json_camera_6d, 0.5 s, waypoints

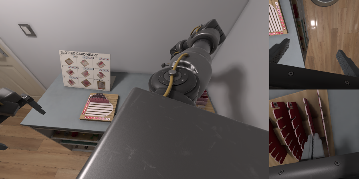R 297 -76 926, 0 65 76, 9 -75 65, 1. L -344 115 346, 0 66 75, -41 69 -60, 110. Base. Head -66 49. Camera 730, 0 -66 -75
{"right": {"position": [0.297, -0.076, 0.926], "rotation": [-0.996, -0.063, 0.060, 0.087, -0.753, 0.652], "gripper": 0.001}, "left": {"position": [-0.344, 0.115, 0.346], "rotation": [0.910, 0.312, -0.272, -0.414, 0.686, -0.598], "gripper": 0.110}, "base": [0.000, 0.000, 0.000], "head": [-1.144, 0.855]}

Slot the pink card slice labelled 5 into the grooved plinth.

{"right": {"position": [0.297, -0.088, 0.912], "rotation": [-0.996, -0.062, 0.060, 0.086, -0.755, 0.650], "gripper": 0.000}, "left": {"position": [-0.344, 0.115, 0.346], "rotation": [0.910, 0.312, -0.272, -0.414, 0.687, -0.598], "gripper": 0.110}, "base": [0.000, 0.000, 0.000], "head": [-1.143, 0.855]}
